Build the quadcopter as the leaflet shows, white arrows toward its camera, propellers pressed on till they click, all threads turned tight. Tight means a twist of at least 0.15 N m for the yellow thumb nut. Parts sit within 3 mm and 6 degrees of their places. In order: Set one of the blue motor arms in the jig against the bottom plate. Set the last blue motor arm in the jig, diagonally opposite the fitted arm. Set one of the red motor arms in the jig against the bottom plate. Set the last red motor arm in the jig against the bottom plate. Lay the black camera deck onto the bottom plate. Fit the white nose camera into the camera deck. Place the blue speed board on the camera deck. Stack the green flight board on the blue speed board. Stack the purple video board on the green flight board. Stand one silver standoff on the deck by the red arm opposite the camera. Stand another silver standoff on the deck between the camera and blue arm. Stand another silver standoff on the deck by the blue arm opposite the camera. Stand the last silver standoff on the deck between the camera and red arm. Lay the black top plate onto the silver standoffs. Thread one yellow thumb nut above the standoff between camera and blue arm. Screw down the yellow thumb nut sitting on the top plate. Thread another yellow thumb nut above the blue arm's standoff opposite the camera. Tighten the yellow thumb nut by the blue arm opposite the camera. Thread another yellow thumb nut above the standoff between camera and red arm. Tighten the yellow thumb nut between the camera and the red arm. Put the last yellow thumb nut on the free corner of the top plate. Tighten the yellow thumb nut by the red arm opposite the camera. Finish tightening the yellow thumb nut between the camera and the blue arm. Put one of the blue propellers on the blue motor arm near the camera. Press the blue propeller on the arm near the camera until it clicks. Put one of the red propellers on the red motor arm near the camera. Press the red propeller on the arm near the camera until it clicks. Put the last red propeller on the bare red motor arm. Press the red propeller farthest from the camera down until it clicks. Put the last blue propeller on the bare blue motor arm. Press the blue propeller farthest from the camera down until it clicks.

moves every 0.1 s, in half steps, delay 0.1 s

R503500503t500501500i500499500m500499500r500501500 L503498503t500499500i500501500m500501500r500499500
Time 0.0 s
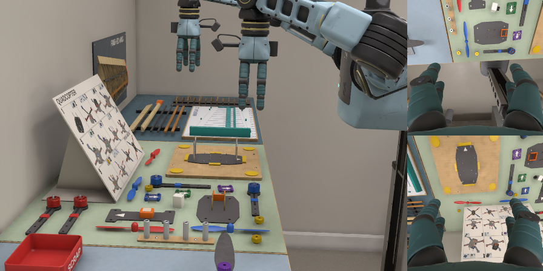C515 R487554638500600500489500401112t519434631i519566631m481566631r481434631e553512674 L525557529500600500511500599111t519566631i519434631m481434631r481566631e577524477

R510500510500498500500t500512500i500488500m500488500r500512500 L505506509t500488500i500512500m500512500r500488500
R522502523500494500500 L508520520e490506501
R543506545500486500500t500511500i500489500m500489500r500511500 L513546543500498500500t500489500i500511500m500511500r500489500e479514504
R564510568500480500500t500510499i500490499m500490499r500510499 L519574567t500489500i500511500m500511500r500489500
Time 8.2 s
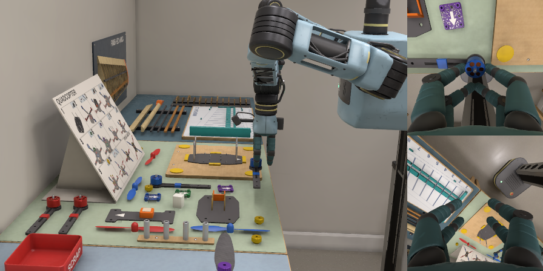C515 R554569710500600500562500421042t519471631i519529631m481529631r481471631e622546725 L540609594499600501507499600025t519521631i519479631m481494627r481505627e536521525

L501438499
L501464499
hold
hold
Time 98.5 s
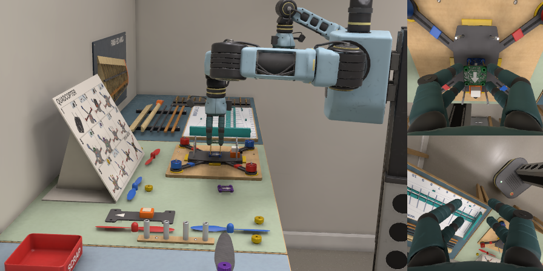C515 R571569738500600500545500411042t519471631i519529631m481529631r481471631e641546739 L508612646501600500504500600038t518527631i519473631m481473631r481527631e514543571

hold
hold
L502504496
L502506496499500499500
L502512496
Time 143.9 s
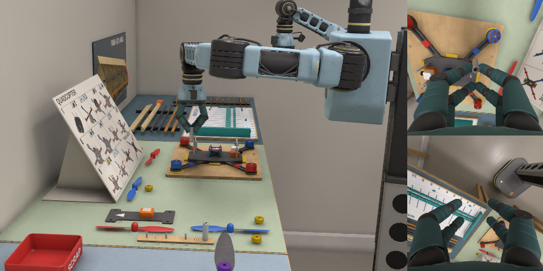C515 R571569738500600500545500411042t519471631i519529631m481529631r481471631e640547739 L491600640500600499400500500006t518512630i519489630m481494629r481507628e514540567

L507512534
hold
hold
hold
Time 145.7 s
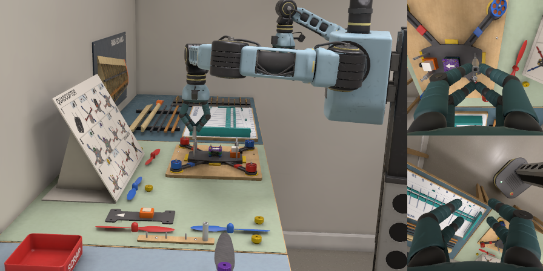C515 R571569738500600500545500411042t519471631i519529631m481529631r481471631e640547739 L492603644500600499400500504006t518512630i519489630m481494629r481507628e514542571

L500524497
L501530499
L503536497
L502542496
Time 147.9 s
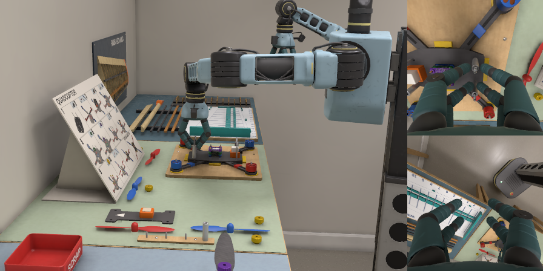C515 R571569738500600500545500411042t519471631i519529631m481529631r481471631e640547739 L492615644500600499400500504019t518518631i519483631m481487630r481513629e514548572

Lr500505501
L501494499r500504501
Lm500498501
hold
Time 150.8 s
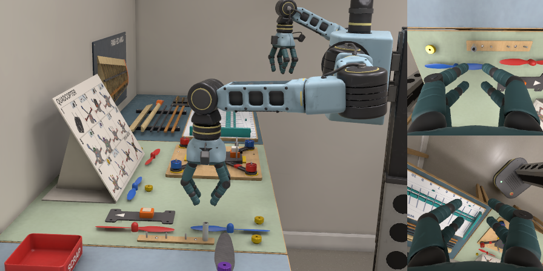C515 R571568738500600500545500411042t519471631i519529631m481529631r481471631e640546739 L501610512500600501400500505021t518519631i519482631m481481631r481519631e574547493

hold
hold
hold
hold
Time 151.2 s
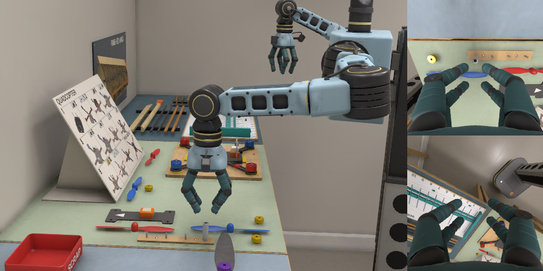C515 R571568738500600500545500411042t519471631i519529631m481529631r481471631e640546739 L501612510500600500400500505021t518519631i519482631m481481631r481519631e575547493

hold
hold
L503500503
hold
hold
L501498501
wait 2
L501512499
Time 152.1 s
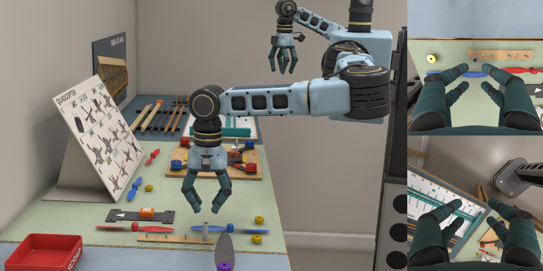C515 R571568738500600500545500411042t519471631i519529631m481529631r481471631e640546739 L501612510500600500400500505021t518519631i519482631m481481631r481519631e575547493

L502526496
L502538496
L503544497
L503538500
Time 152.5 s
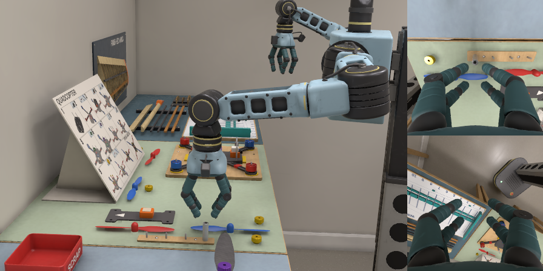C515 R571568738500600500545500411042t519471631i519529631m481529631r481471631e640546739 L501616510501600500400501505021t518519631i519482631m481481631r481519631e574547493

L503530500
hold
hold
L503502500
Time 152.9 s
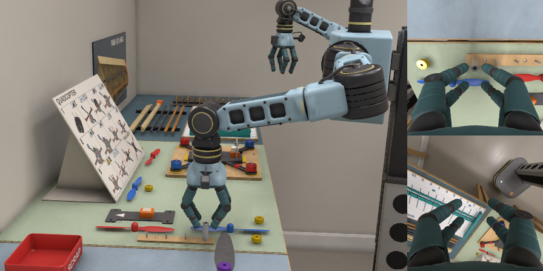C515 R571568738500600500545500411042t519471631i519529631m481529631r481471631e640546739 L501621510501600500400501505021t518519631i519482631m481481631r481519631e573547494

hold
hold
hold
L501498499t500494499i500504500m500505500r500496500
hold
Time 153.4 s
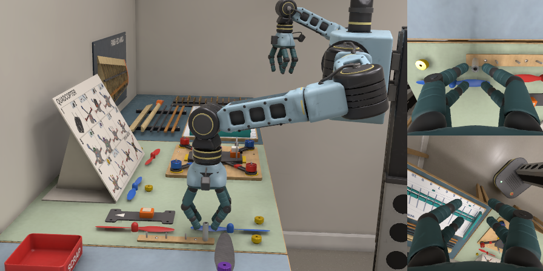C515 R571568738500600500545500411042t519471631i519529631m481529631r481471631e640546739 L501621510500600500400500505020t518518631i519482631m481482631r481518631e573547494

L503498497i500504500r500496500
Lt500495500i500504500m500505500r500496500
Li500504500m500505500r500496500
Li500504500r500496500
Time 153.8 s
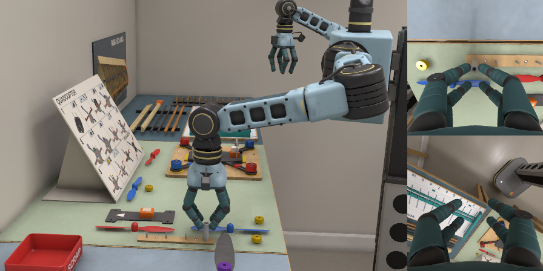C515 R571568738500600500545500411042t519471631i519529631m481529631r481471631e640546739 L501621510500600500400500505010t518512631i519486631m481488631r481514631e573547494

Lt500499499i500503499m500502499r500498499
Lt500496498i500508497m500505498r500495498
Lt500493496i500512494m500510495r500491495
Lt500492497i500512495r500490496
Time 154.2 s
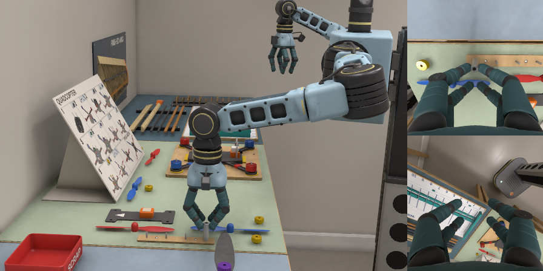C515 R571568738500600500545500411042t519471631i519529631m481529631r481471631e640546739 L501621510500600500400500505008t518511631i519487631m481493629r481509629e573547494

Lt500491497i500512495m500508497
Lt500493498i500510497m500504499r500496499
Lt500496499i500506498m500501500r500500501
Lt500497499i500505498m500499500r500501500
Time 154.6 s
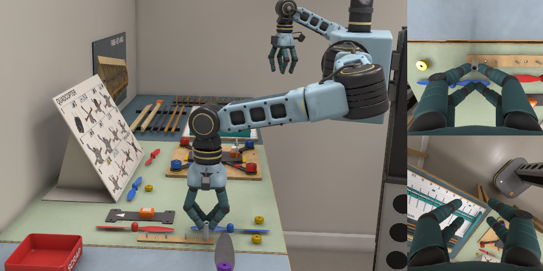C515 R571568738500600500545500411042t519471631i519529631m481529631r481471631e640546739 L501621510500600500400500505007t518511631i519487631m481494629r481507629e573547494

hold
hold
hold
hold
L500482500
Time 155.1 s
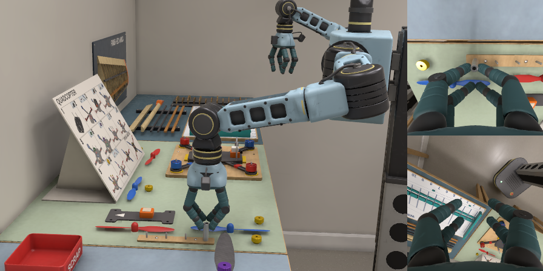C515 R571568738500600500545500411042t519471631i519529631m481529631r481471631e640546739 L501621510500600500400500505008t518511631i519487631m481493629r481508629e573547494

L503466506500504500500
L509450538500522500500
L519444578500546500500e506506500
L528452620500572500500i500507498m500501500r500499500
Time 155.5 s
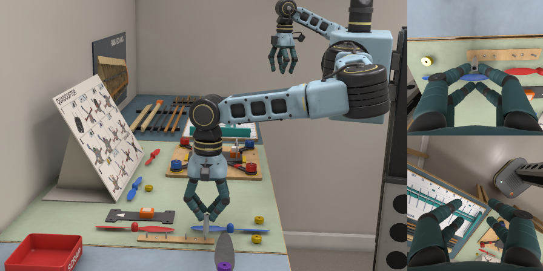C515 R571568738500600500545500411042t519471631i519529631m481529631r481471631e640546739 L502615515500600500401500515008t518511631i519487631m481493629r481508629e574547493

L532462648500590500500t500496498i500508497m500502499r500498499
L536472664499600499500t500495498i500509497m500504499r500496499
L537478671500602497500t500494497i500511496m500505498r500495498
L540480671500604497500t500493497i500512495m500506497r500494498
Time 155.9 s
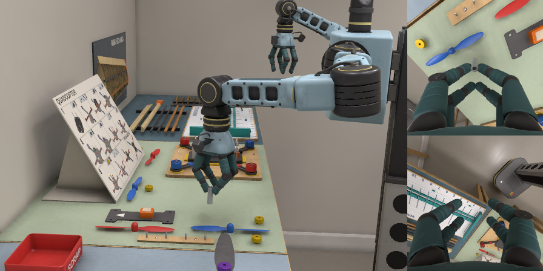C515 R571568738500600500545500411042t519471631i519529631m481529631r481471631e640546739 L507609540500600498423501563007t518511630i519487631m481494629r481507629e567546495

L540482671501604499500t500492497i500513495m500507497r500493497
L540480671501606499500
Re499500501 L540480671501604499500e365486570
L539480672500604497500e359478592
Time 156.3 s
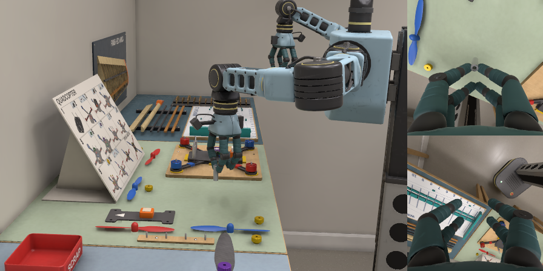C515 R571568738500600500545500411042t519471631i519529631m481529631r481471631e640546739 L513606568500600498472502596006t518510630i519488631m481495629r481507628e548545502

L539480672501604499500e361478612
L540480671501604499500e370476633
L542480672501604499500
L542480672501606499500
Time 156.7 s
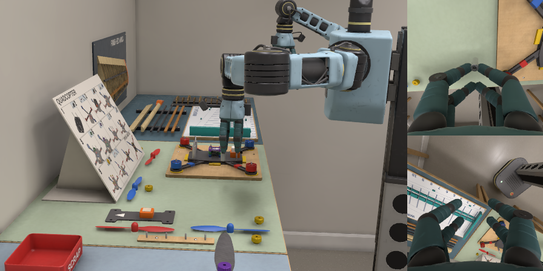C515 R571568738500600500545500411042t519471631i519529631m481529631r481471631e640546739 L519603597499600497530503595006t518510630i519488631m481495629r481507628e526541522

L540480671501604499500
L539484664503600500500
L535490651503592500500
L529500615503570500500
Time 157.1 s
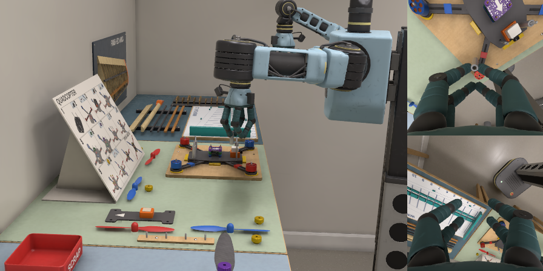C515 R571569738500600500545500411042t519471631i519529631m481529631r481471631e640546739 L525600624498600497577504563006t518510630i519488631m481495629r481507628e515539550

L520510574503546500500
L512512536503524500500
L505508514
Lt500495499i500509497m500502499r500497499
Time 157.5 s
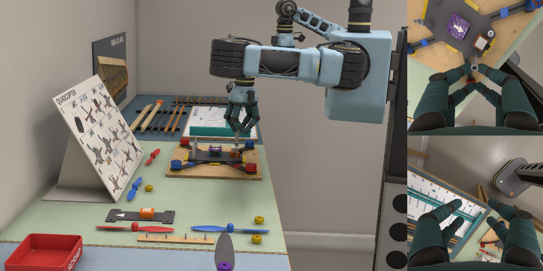C515 R571569738500600500545500411042t519471631i519529631m481529631r481471631e640546739 L527601634497600498589503546006t518510630i519488631m481495629r481507628e513540560

Lt500498499i500505498m500499500r500501500
hold
Lt500497499
hold
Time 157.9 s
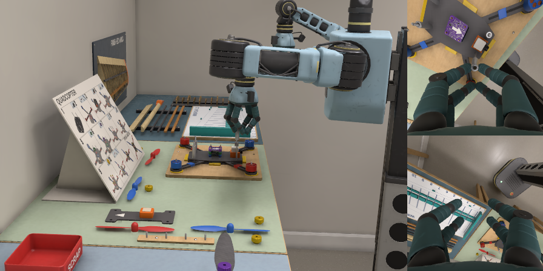C515 R571569738500600500545500411042t519471631i519529631m481529631r481471631e640546739 L527601634497600498589503546007t518511631i519488631m481493629r481508629e513540560

hold
L500500494
hold
hold
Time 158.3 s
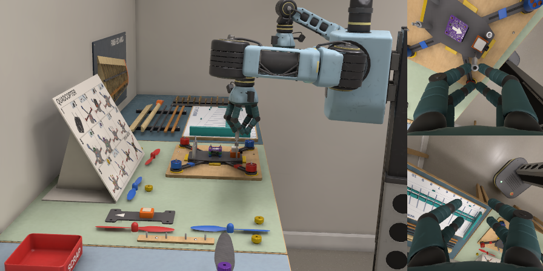C515 R571569738500600500545500411042t519471631i519529631m481529631r481471631e640546739 L527601634497600499589503546007t518511631i519488631m481493629r481508629e513540560

L502498496
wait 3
L502502496504500499500
L503504494509500497500
L503506494
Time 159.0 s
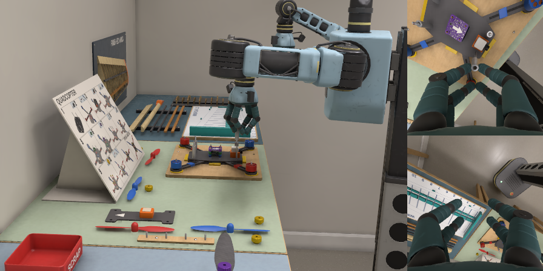C515 R571569738500600500545500411042t519471631i519529631m481529631r481471631e640546739 L527602634497600500589502546007t518511631i519488631m481493629r481508629e513541558

L503506494
L502510496
L501514499
L501520499
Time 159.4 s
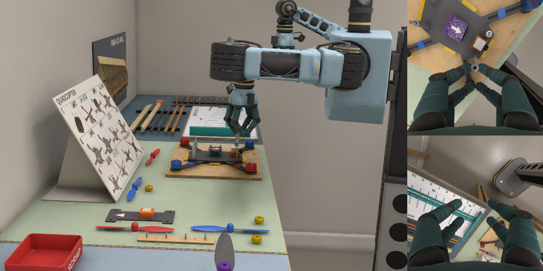C515 R571569738500600500545500411042t519471631i519529631m481529631r481471631e640546739 L527603633498600502589500546007t518511631i519488631m481493629r481508629e514542557

L501524499
L502530496
L502536496
L502542496
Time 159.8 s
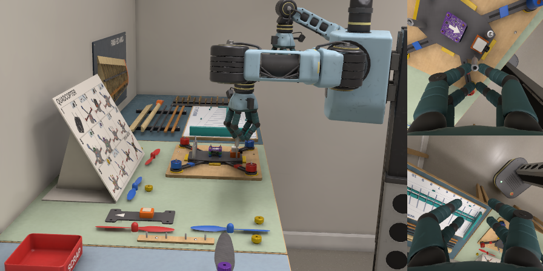C515 R571569738500600500545500411042t519471631i519529631m481529631r481471631e640546739 L527607633498600502589500546007t518511631i519488631m481493629r481508629e513544557

L501546499e500514508
L501540499
L501530499
L503520497r500499500
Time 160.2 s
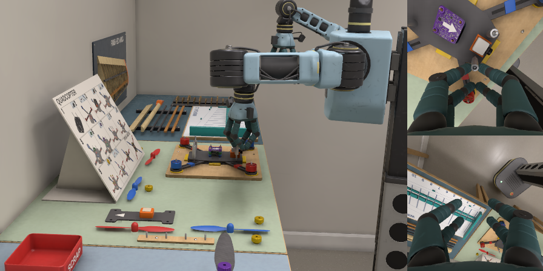C515 R571569738500600500545500411042t519471631i519529631m481529631r481471631e640546739 L527615633498600502589500546007t518511631i519488631m481493629r481508629e513546558

L502514496
L502510496
L500504497
hold
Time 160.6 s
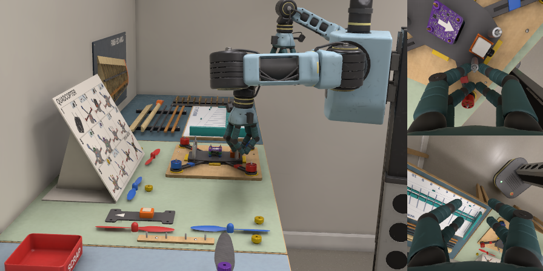C515 R571569738500600500545500411042t519471631i519529631m481529631r481471631e640546739 L527617633498600502589500546007t518511631i519488631m481493629r481508629e513547558

hold
L501498499t500498499i500502499
Lt500499500i500499500r500501500
L501496499t500502500i500498500m500498500r500502500
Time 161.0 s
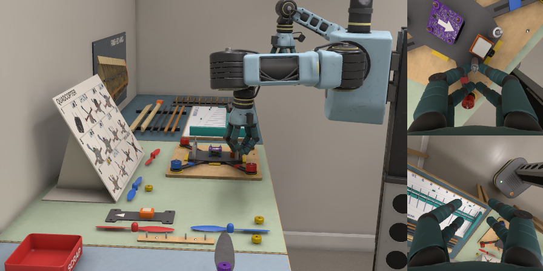C515 R571569738500600500545500411042t519471631i519529631m481529631r481471631e640546739 L527617633498600502589500546008t518511631i519487631m481493629r481508629e513547558

L501492499t500505500i500496500m500495500r500505500
L503482497t500508500i500494500m500491501r500507501
L502472496i500496500m500491501r500507501
L502476496m500493502r500506502
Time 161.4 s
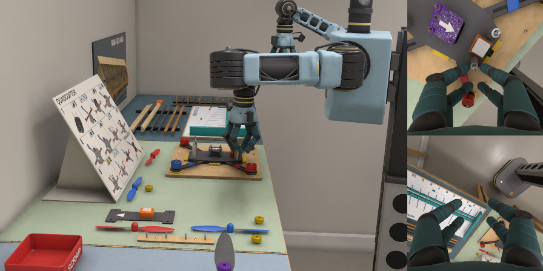C515 R571569738500600500545500411042t519471631i519529631m481529631r481471631e640546739 L527615633498600502589500546019t518518631i519482631m481486630r481514630e513546558

Li500499500m500495501r500505501
L501494499m500497501r500503501
hold
hold
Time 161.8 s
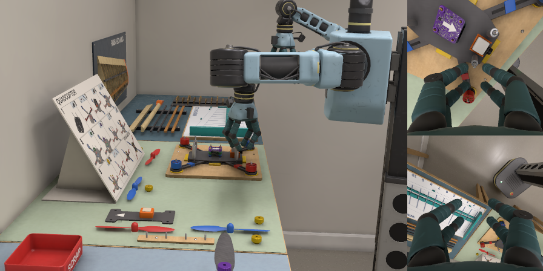C515 R571569738500600500545500411042t519471631i519529631m481529631r481471631e640546739 L527613633498600502589500546022t518519631i519481631m481482631r481518631e513545558

Lr500501500
L502490496500498500500t500509500i500490500m500490500r500510500
L499474493500496500500
L488454478500476500500
L469440452500444500500i500496500
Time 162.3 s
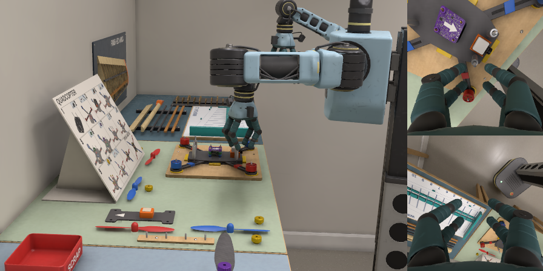C515 R571569738500600500545500411042t519471631i519529631m481529631r481471631e640546739 L527611633498600502588500548036t518527631i519474631m481474631r481526631e514544557

L450446426500412500500r500502500
L438468408500388500500
L431492397499374499500
L430506393499368499500
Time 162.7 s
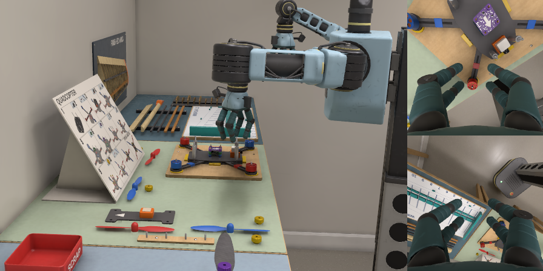C515 R571569738500600500545500411042t519471631i519529631m481529631r481471631e640546739 L519603621498600502555500584040t518528631i519472631m481472631r481528631e516541542

L428514392499368499500e535504412
L427516390497368500500e538504418
L427518390497368500500e540504423
L427518390497366500500e542504431
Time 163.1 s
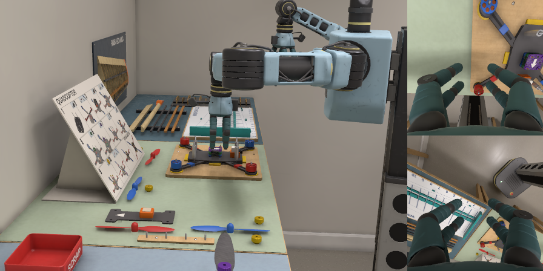C515 R571568738500600500545500411042t519471631i519529631m481529631r481471631e641546739 L506605604499600500481500598040t518528631i519472631m481472631r481528631e522542527

L428516392500366500500
L428516392500366500500
L428516392500368500500
L428516392499368501500
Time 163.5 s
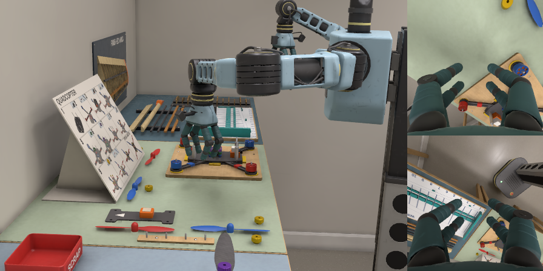C515 R571568738500600500545500411042t519471631i519529631m481529631r481471631e640546739 L494608586500600500418500557040t518528631i519472631m481472631r481528631e529544517

L428516392499368501500
L427516393499368501500
L427518393499368501500e515502483
L427516393499368501500e509500492
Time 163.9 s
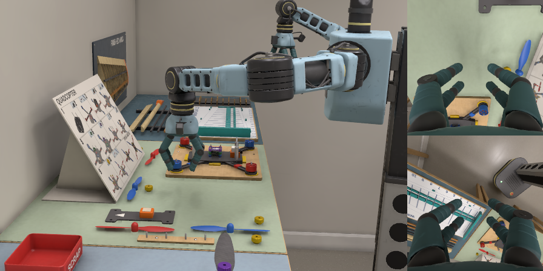C515 R571568738500600500545500411042t519471631i519529631m481529631r481471631e640546739 L482611568501600500401501485040t518528631i519472631m481472631r481528631e534545513

L428516392499368501500e503500497
L428516392499368501500
L430518396499370501500
L432520399499376501500
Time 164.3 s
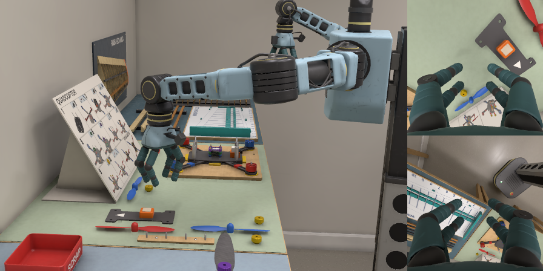C515 R571568738500600500545500411042t519471631i519529631m481529631r481471631e641546739 L469614551501600500439501421040t518528631i519472631m481472631r481528631e534546513

L443522416497396503500
L459524439498424504500
L476522465498454504500
hold
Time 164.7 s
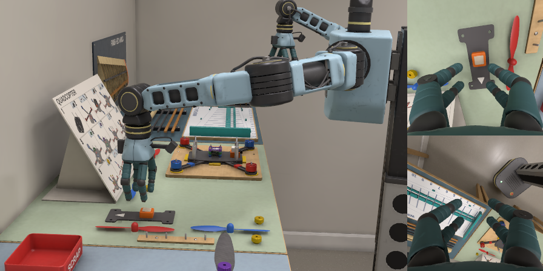C515 R571568738500600500545500411042t519471631i519529631m481529631r481471631e641546739 L460618537501600500492500400040t518528631i519472631m481472631r481528631e532547515

hold
hold
L503500500500500500500
hold
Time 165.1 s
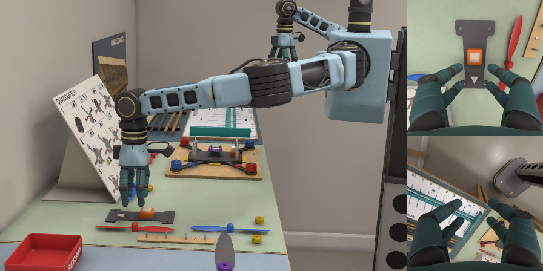C515 R571568738500600500545500411042t519471631i519529631m481529631r481471631e641546739 L459619536500600500498500400040t518528631i519472631m481472631r481528631e531548515

hold
L501510501
L500522503500502500500
L501534501
L501540501
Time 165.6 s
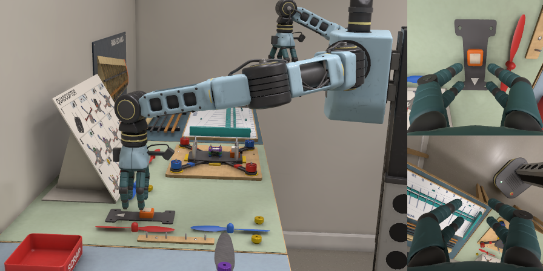C515 R571568738500600500545500411042t519471631i519529631m481529631r481471631e641546739 L459622536500600500497500400040t518528631i519472631m481472631r481528631e531549516

L501536501
L503528500
L501516499
hold
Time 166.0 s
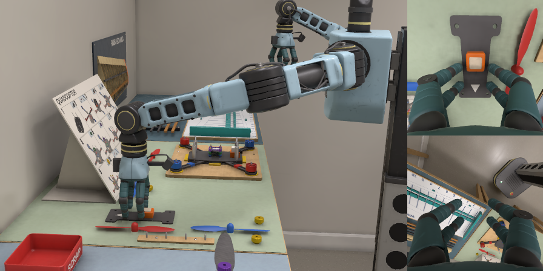C515 R571568738500600500545500411042t519471631i519529631m481529631r481471631e641546739 L459627537500600500497500400040t518528631i519472631m481472631r481528631e530551517

hold
L503500500
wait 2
Lt500489500i500511500m500511500r500489500
Lt500496499i500506499m500506499r500494499
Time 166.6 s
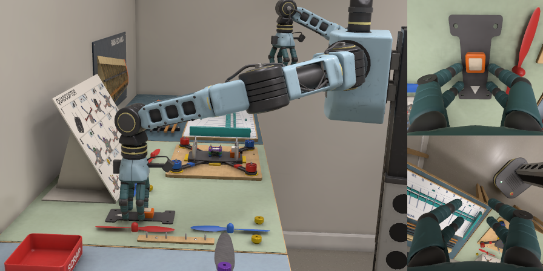C515 R571568738500600500545500411042t519471631i519529631m481529631r481471631e641546739 L459628537500600500497500400032t518524631i519475631m481476631r481525631e530551517

Lt500496500i500504500m500504500r500496500
Lt500497500i500505500r500495500
Lt500495499i500508498m500507498r500493498
Lt500489497i500517495m500516495r500484495
Lt500484493i500526489m500525490r500476490
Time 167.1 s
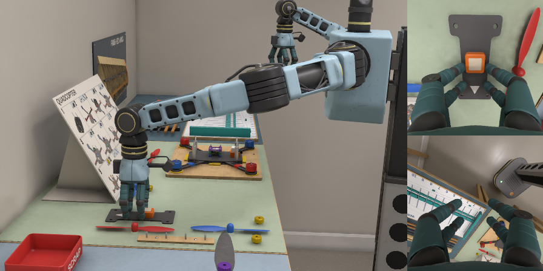C515 R571568738500600500545500411042t519471631i519529631m481529631r481471631e641546739 L459628537500600500497500400028t518522631i519477631m481477631r481522631e530551517

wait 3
Lt500486495
hold
hold
L501498501
hold
hold
L503482500
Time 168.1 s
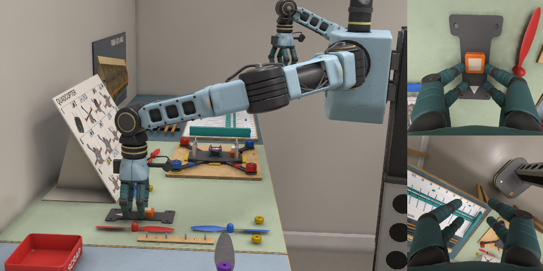C515 R571568738500600500545500411042t519471631i519529631m481529631r481471631e641546739 L459627537500600500497500400025t518516629i519474632m481497623r481518630e530551517

L503462500m500506498
L503422500m500500501r500482492
L507388504500504500500
L526372528500526500500t500488496i500525490r500490495
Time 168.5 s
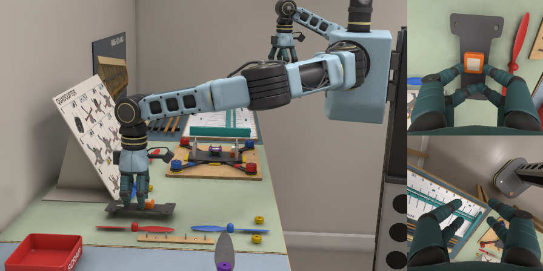C515 R571568738500600500545500411042t519471631i519529631m481529631r481471631e641546739 L459617537500600500497500400024t518517629i519477631m481497624r481508627e532548515

Re499502501 L551376554500552500500e523462475
L578412586500582500500e528470474
L600450609500606497500
L612482625500620497500
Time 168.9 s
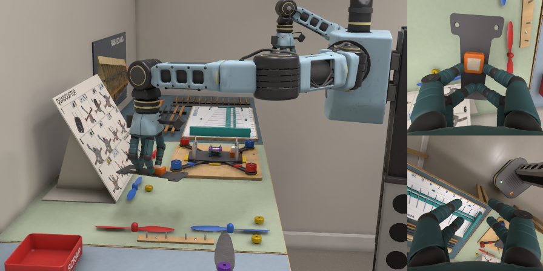C515 R571568738500600500545500411042t519471631i519529631m481529631r481471631e640546739 L470601549499600500459499409024t518518629i519477631m481495625r481507626e536542510

L615496631500626497500
L613502635501628499500
L608504638500628497500
L599506643502630496500
